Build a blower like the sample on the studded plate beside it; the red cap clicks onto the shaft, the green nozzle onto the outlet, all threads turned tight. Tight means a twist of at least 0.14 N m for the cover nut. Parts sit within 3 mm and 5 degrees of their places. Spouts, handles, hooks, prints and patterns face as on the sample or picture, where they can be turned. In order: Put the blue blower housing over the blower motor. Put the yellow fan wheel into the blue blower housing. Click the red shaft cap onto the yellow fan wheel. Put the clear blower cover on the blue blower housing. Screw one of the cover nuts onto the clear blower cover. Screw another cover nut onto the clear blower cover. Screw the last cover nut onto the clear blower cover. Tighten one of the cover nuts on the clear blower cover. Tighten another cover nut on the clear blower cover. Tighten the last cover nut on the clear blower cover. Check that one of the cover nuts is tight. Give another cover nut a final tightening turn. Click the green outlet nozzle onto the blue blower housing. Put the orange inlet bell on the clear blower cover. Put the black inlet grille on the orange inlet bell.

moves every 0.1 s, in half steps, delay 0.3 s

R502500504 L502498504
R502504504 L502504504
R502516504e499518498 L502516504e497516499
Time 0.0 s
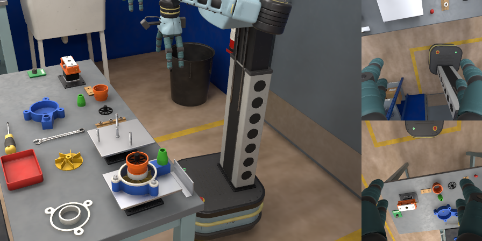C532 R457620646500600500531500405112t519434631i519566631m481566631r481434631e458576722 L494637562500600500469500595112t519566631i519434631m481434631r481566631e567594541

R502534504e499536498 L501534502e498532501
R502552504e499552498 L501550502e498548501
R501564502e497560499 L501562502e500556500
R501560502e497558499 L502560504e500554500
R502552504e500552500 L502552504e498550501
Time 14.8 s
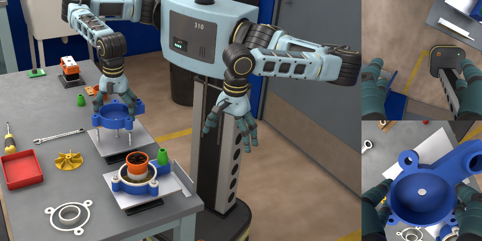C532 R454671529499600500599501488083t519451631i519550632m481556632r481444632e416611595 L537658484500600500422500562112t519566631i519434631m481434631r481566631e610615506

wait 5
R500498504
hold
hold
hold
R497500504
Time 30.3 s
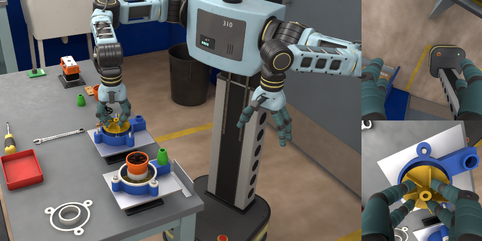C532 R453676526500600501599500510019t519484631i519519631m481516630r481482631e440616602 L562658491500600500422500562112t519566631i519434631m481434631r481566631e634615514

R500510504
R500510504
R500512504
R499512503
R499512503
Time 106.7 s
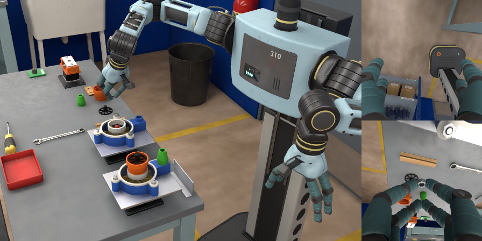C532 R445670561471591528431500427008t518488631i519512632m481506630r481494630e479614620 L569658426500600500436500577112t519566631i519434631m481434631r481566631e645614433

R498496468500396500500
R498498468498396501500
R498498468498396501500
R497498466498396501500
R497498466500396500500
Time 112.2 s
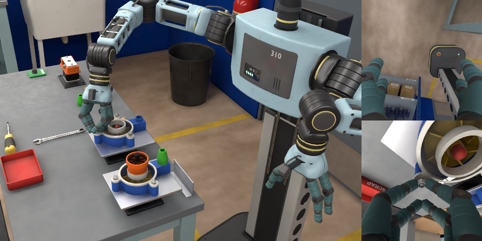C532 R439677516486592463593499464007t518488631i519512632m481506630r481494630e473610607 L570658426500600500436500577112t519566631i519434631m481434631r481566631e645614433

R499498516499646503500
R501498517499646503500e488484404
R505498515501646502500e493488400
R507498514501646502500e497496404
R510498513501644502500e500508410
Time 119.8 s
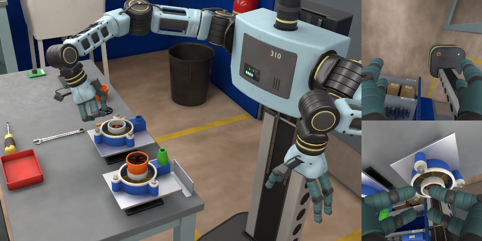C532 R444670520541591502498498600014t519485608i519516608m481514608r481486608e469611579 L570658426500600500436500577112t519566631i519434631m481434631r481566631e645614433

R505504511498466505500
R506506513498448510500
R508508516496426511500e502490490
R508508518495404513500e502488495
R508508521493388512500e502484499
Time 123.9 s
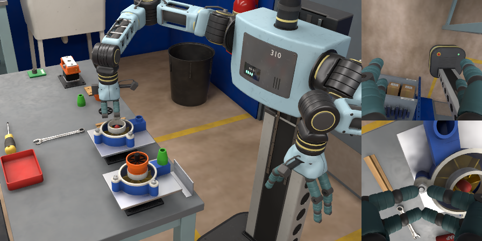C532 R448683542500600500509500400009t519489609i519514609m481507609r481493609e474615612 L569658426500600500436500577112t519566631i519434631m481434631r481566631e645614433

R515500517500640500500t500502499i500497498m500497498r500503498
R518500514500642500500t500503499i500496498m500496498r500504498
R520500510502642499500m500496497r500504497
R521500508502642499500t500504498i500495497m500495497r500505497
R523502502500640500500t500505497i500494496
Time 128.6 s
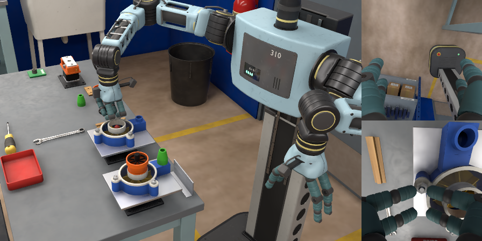C532 R448683540500600501550500413011t519486609i519514609m481513609r481486609e474614611 L570658426500600500436500577112t519566631i519434631m481434631r481566631e645614433

R501500506500538500500m500495500r500505500
R499502512500568500500t500501499i500499499m500500499r500500499
R498500519500600500500t500504498i500495498m500498497r500502497e506500513
R499500522500622500500m500497497r500503497e508500516
R504500522500634500500r500503498e508502518
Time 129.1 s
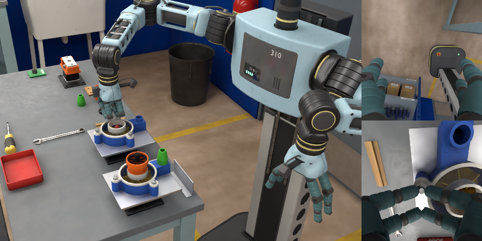C532 R448683541500600500538500408007t519489609i519511609m481506610r481493610e474614611 L570658426500600500436500577112t519566631i519434631m481434631r481566631e645614433

R508500523500640500500i500495497m500497498r500503498e509504520
R512502521500640500500t500504498i500494497e509504520
R516502519500640500500m500496497r500504497e509500515
R518502516502640499500t500505497i500493496
R521502512502642499500
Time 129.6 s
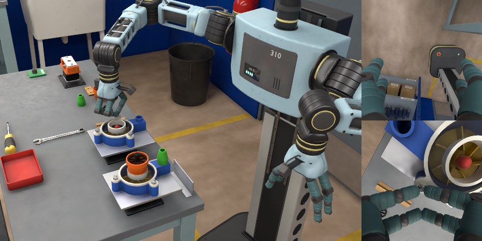C532 R448683545500600500451500413004t519490609i519510609m481506608r481493608e475615615 L570658426500600500436500577112t519566631i519434631m481434631r481566631e645614433

R523502507502642499500t500506496i500492495m500495496r500505496
R523502502500642500500
R523502498500640500500
R522502494500640500500e499498498
R519502489500640500500e495492489
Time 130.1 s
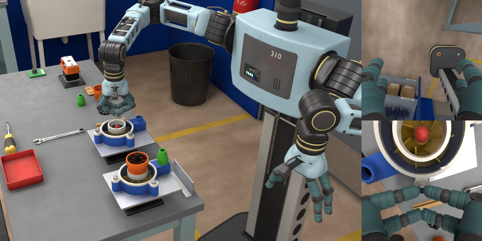C532 R452683547500600500400500497004t519490609i519510609m481505607r481494607e477616618 L570658426500600500436500577112t519566631i519434631m481434631r481566631e645614433

R516502486502638499500
R513502485500628500500
R509502487500610500500
R505502491500572500500
R503500496499538498500
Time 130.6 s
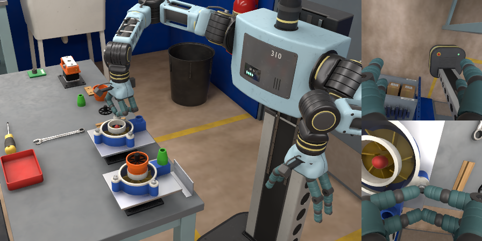C532 R456683545500600500445500583004t519490609i519510609m481505607r481494607e477615618 L570658426500600500436500577112t519566631i519434631m481434631r481566631e645614433

hold
hold
hold
hold
R502500504500490500500t500503498i500496497m500497498r500503498
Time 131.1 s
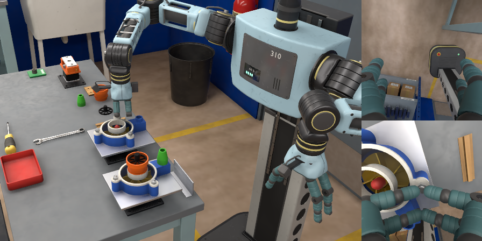C532 R457683543500600500483500599004t519490609i519510609m481505607r481494607e476615616 L570658426500600500436500577112t519566631i519434631m481434631r481566631e645614433

R501500506500478500500t500499500i500501500m500499500r500499500
R498500510500454500500t500498500i500502500m500502500r500498500
R495500513500428500500t500495500i500505500m500504500r500496500
R492500517500400500500
R490500516500378500500i500502500m500503500e504500509
R487500515500368500500m500505500r500497500e503498507
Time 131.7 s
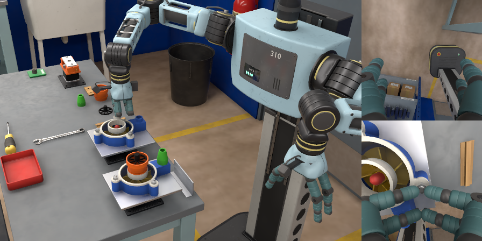C532 R457683544500600500467500594006t519489609i519511608m481507608r481492608e477616617 L570658426500600500436500577112t519566631i519434631m481434631r481566631e645614433

R484500512500362500500m500504501r500497501e502498504
R482500508500362500500t500501500m500504501r500497501e500498500
R479498503500360500500m500502501r500498501e497494495
R479498499500360500500i500500501
R480498496500360500500r500499501
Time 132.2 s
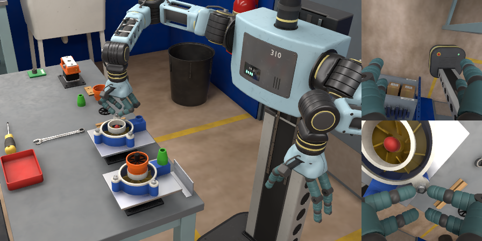C532 R454684547500600500406500533013t519485609i519514608m481512608r481488608e477616619 L570658426500600500436500577112t519566631i519434631m481434631r481566631e645613433

R481498491500362500500
R483498488500362500500
R489500485500362500500e489492476
R492500482498360501500
R495498480498360501500
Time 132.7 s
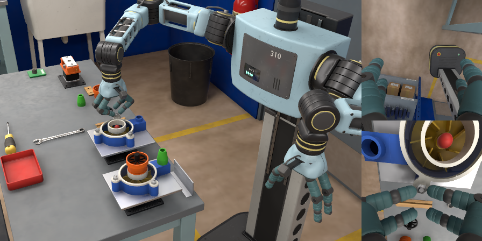C532 R449683546500600500422501437012t519486609i519514609m481514609r481486609e476615617 L569658426500600500436500577112t519566631i519434631m481434631r481566631e645614433

R500498480500364500500
R502498481500376500500
R506500484500392500500e493496486
R505500491500428500500e495496489
Re498496496
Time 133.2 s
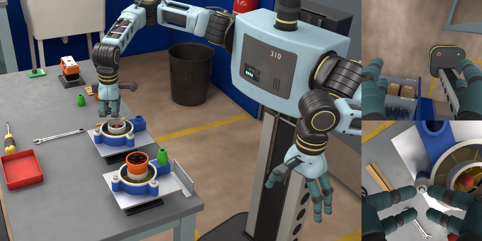C532 R448683542500600500512500401012t519486609i519514609m481514609r481486609e475615613 L570658426500600500436500577112t519566631i519434631m481434631r481566631e645614433

hold
hold
hold
hold
Rt500505500i500495500m500495500r500505500
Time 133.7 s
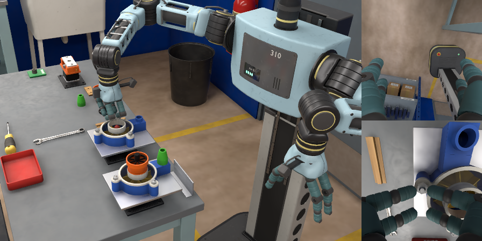C532 R448683540500600501550500413012t519486609i519514609m481514609r481486609e474614611 L570658426500600500436500577112t519566631i519434631m481434631r481566631e645614433

hold
R503500501500504500500t500505500i500495500r500505500
R501500502500512500500t500499500i500500499m500495500r500505500
R499502507500538500500m500495500r500505500
R499502512500568500500r500505500
R498500519500600500500t500503499i500496498m500499498r500502498
R501500522500622500500i500494497m500498497r500502496e508500516
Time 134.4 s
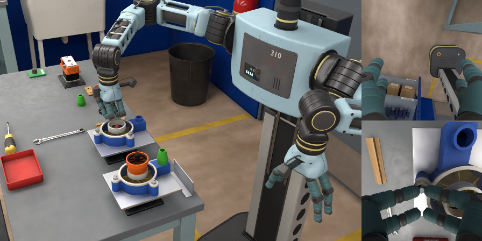C532 R448683540500600501548500412005t519490609i519511610m481509609r481491609e474614611 L570658426500600500436500577112t519566631i519434631m481434631r481566631e645614433

R504500522500634500500i500495498e509500520
R508502523500638500500t500503499i500495498e509502520
R512502521501640502500t500504498i500494497m500497498r500503498e508504518
R516502519501640502500r500504498e510500517
R518502516500640500500i500493496m500496497r500504497
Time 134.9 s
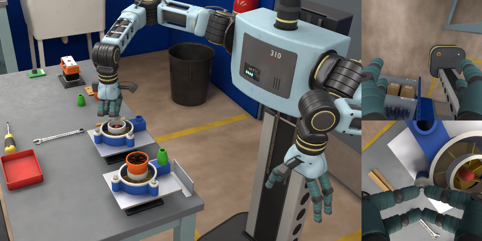C532 R448683543501600500480500402005t519490609i519511609m481506608r481494608e475615614 L570658426500600500436500577112t519566631i519434631m481434631r481566631e645614433

R521502512500642500500t500505497r500505497
R523502507500642500500i500492495m500495497
R523502502500642500500
R523502498500640500500
R522502494502640499500e497494493
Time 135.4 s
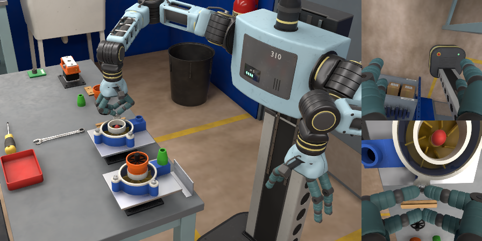C532 R451683547500600500406500466004t519490609i519510609m481506607r481494607e477615618 L570658426500600500436500577112t519566631i519434631m481434631r481566631e645614433

R519502489501640497500
R516502486500638500500
R513502485500628500500r500505496
R509502487500610500500
R505502491499572498500
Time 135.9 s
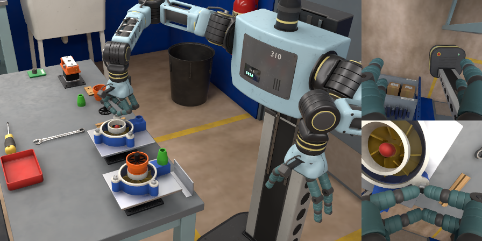C532 R455683546500600500423500563004t519490609i519510609m481506607r481494608e477616618 L570658426500600500436500577112t519566631i519434631m481434631r481566631e645614433

R503502496499538498500
hold
hold
hold
hold
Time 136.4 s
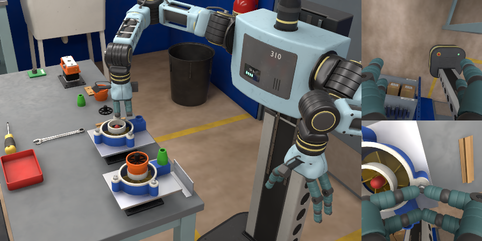C532 R457683543500600500481500598004t519490609i519510609m481506607r481494608e476616617 L570658426500600500436500577112t519566631i519434631m481434631r481566631e645614433

R502502504500490500500t500503498i500496497m500497498r500503498
R501502506500478500500t500500501i500500501m500499500r500499500
R498502510500452500500t500498500i500502500m500502500r500498500
R496502515500426500500t500495500i500505500m500504500r500496500e504496503
R492502517500396500500m500504500
